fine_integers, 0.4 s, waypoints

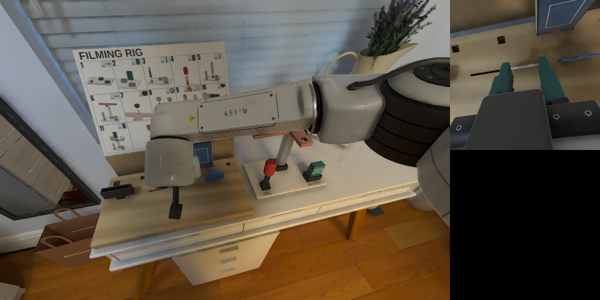R 827 340 859, 56 17 -81, 29 -96 0, 38. Base. Head 4 44. Camera 524 201 1256, 71 5 -70, 7 -100 0
82747,34021,85941,-28767,-4240,-9275,3785,0,0,0,667,7719

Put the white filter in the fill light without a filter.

84090,34374,83688,-28762,-4252,-9287,3785,-31,25,-1,678,7725
